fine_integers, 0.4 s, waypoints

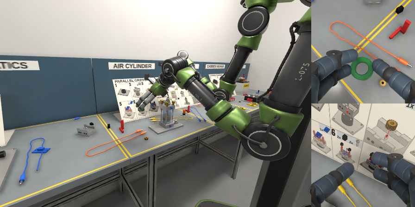R 570 -307 241, 62 -11 -78, -18 -98 0, 23, tips 0 -20 146, 12 19 147, -12 20 147. L 548 51 192, 66 14 -74, 1 -98 -17, 21, tips 0 20 146, 12 -15 145, -12 -21 147. Base. Camera 331 616 388, 25 -93 -29, -96 -26 3
57020,-30672,24123,28922,-2562,10292,2251,0,-2015,14571,1152,1925,14688,-1151,1966,14680,54801,5052,19179,-27847,809,-10431,2079,0,1986,14574,1152,-1486,14539,-1151,-2122,14688,0,0,0

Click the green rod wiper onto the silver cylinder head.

56963,-30726,24151,28916,-2558,10285,2257,0,-2010,14575,1151,1890,14658,-1152,1974,14675,50297,-6003,23238,-28505,7448,-11112,531,0,1385,14374,1151,-1412,14574,-1151,-1411,14490,8,9,-1
